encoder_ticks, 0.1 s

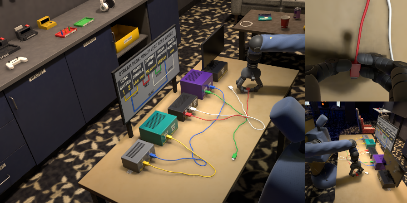R joints 146 56 -136 109 -78 25 92, 691 -455 803, 10 5 -99, 72 69 11, 12, tips 0 -20 157, 15 11 160, -15 18 160. Torso joints 301. Base. Camera -437 959 2022, 69 -44 -57, -61 -78 -13
3712,2688,500,3293,1158,2337,3093,12,0,-20,157,15,11,160,-15,18,160,301,0,0,2048

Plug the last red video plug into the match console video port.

3712,2688,501,3293,1158,2338,3093,0,0,-6,150,15,-1,153,-15,4,154,301,0,0,2048
